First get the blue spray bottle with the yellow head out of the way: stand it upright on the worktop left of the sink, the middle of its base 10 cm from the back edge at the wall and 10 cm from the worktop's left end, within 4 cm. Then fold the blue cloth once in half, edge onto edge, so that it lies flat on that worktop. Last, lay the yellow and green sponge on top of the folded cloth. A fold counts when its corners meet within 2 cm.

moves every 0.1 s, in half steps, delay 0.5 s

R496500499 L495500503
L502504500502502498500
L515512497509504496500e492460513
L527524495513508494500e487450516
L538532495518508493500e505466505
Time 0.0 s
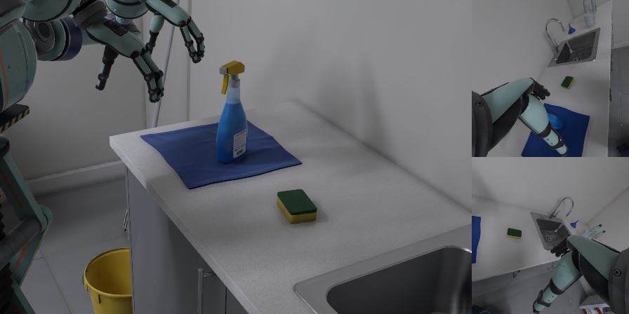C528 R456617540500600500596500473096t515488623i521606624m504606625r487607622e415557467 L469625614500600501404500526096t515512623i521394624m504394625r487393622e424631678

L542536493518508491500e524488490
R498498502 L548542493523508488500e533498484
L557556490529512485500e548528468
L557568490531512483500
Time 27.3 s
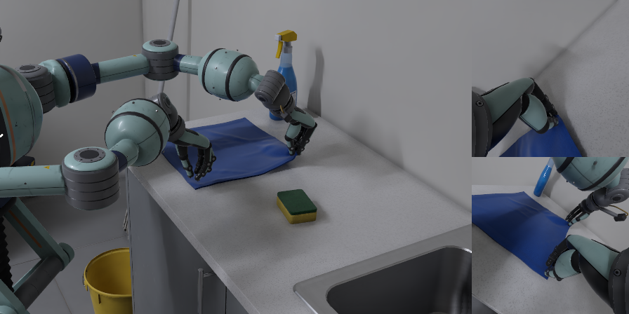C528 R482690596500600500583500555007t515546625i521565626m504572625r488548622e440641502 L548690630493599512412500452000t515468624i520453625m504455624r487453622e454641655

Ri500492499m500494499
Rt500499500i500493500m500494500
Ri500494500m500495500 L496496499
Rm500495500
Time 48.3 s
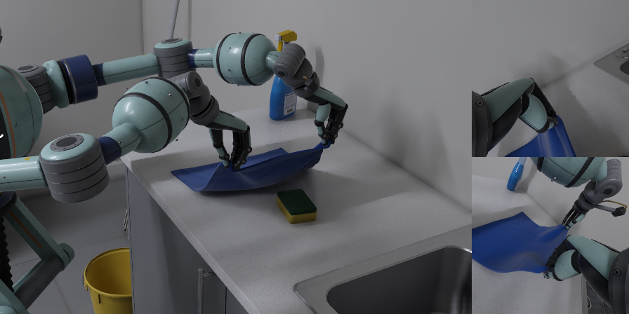C528 R504667565509599493583496555000t515541625i520557625m505554627r487548621e438627482 L563667596507599488412500452000t515469624i517453624m505455625r487453622e465633635

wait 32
R490498510502498498500 L490500510498500500500
R484500523503498496500 L484500523494500497500
R472500540503498494500 L474500542489500494500
R461498556503496494500 L465500557485500491500
R456502565505496493500 L457504569481500491500t502477492i502513494m500505497e463518567
R453508567505496493500 L454508573479500490500t502480493i502512495
R454516565505496493500 L455512571479500490500t502477492i501513494
R456524565505494493500 L455520567479500490500t502473490i499515493m500507496
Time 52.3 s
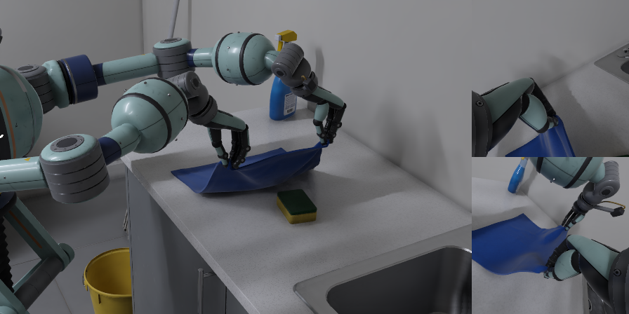C528 R502668568511599495583494556000t515542625i520557625m505554627r487548621e439627484 L561667599508599485412500452000t515469624i517453624m505455625r487453622e462635642

R458530562507494493500 L458528565478500488500t502474490m500506496
R461536556505494493500 L460534564480500488500t502473490
R464540554505496493500 L461536560479502490500t502470487i497518491m500508495
R466542553505496493500 L464536554479502490500t501477491i498514493m500506497
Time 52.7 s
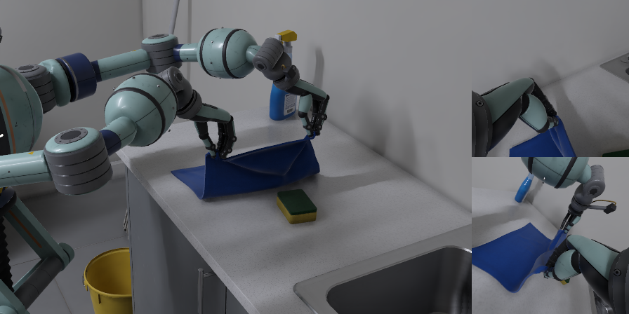C528 R494669582516599499580488558000t515542625i520557625m505555628r487548621e439627491 L553669613515595472412500452000t516469624i520453624m505455625r487453622e450639660

R472542544505496493500 L469538547483500491500t501480494i498512495m500505498
R477544535505496493500e503550515 L472542540485500493500t501481493
R483544527505496495500e504562513 L478542531487500494500i500513494
R486544522e503566509 L485540528489500494500
